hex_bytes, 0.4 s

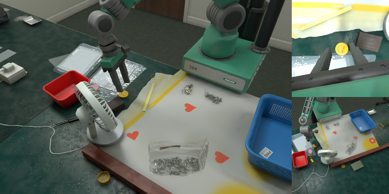R -95 623 732, 22 97 -9, -39 0 -92, 50. Camera 681, 0 69 73, 100 1 0

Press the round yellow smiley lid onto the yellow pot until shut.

7E28028747FE80B7FB8BB
